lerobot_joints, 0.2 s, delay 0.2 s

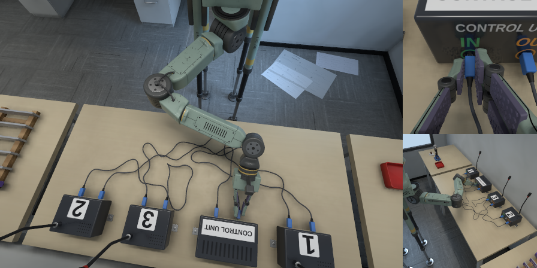R joints 41 89 -95 113 -145 74 82, 861 114 800, 79 -2 -61, -2 -100 1, 13. Torso joints 567. Base. Camera 867 -8 1495, -37 -7 -93, -13 99 -2
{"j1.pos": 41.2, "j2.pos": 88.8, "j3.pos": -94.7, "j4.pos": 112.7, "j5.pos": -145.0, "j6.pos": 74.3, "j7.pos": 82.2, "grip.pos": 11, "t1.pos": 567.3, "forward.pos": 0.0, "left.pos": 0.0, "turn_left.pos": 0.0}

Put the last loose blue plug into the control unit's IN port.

{"j1.pos": 40.7, "j2.pos": 88.0, "j3.pos": -95.3, "j4.pos": 110.2, "j5.pos": -147.2, "j6.pos": 72.2, "j7.pos": 82.0, "grip.pos": 0, "t1.pos": 567.2, "forward.pos": 0.0, "left.pos": 0.0, "turn_left.pos": 0.0}
